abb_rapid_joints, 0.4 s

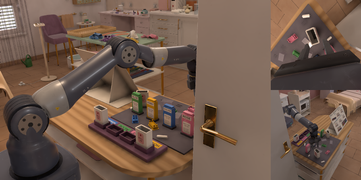R joints 17 72 24 -3 75 16, 734 -213 131, 14 -9 -99, -53 -85 0, 48. Torso joints 543. Base. Camera -258 -742 647, 68 63 -38, 66 -75 -5
MoveAbsJ [16.8,72.4,23.6,-2.6,74.7,15.8], vmax, fine, tool0;
g_MoveTo 48.3;
Set_torso [542.7];
Set_base [0.0,0.0,0.0];

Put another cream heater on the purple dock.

MoveAbsJ [16.9,79.2,10.9,-1.9,79.3,10.7], vmax, fine, tool0;
Set_base [0.1,0.1,0.0];
